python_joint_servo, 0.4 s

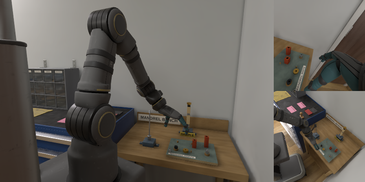R joints -5 10 0 128 -59 48 150, 436 -89 936, 34 -3 -94, -10 -99 0, 81, tips 13 -10 103, 20 89 104, 6 90 105. Torso joints 541. Base. Camera -221 -335 1217, 81 56 -17, 56 -83 0
arm.servo_j([-0.080, 0.167, -0.004, 2.232, -1.024, 0.845, 2.621])
arm.gripper.move(0.081)
arm.move_thumb(0.013, -0.010, 0.103)
arm.move_index(0.020, 0.089, 0.104)
arm.move_middle(0.006, 0.090, 0.105)
torso.move(0.541)
base.move(0.000, 0.000, 0.000)

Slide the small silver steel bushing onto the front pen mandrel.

arm.servo_j([-0.119, 0.199, -0.005, 2.240, -1.040, 0.827, 2.644])
arm.move_index(0.019, 0.089, 0.104)
